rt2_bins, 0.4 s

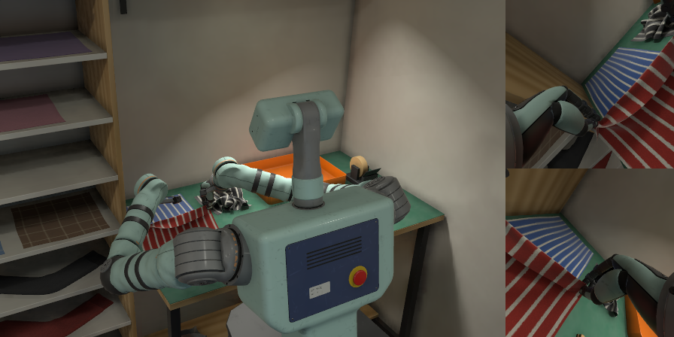R 657 -41 100, 9 0 -100, 100 -1 9, 0, tips 13 35 103, 17 46 105, 3 44 105. L 653 167 99, 8 0 -100, -100 0 -8, 0, tips 10 -36 102, 18 -38 104, 7 -45 106. Base. Camera -784 619 1013, 78 -44 -44, -48 -87 2

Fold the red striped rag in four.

0 133 127 128 128 129 130 255 128 128 128 128 128 128 128 128 128 132 127 127 128 128 128 255 128 128 128 128 128 128 128 128 128 128 128 128
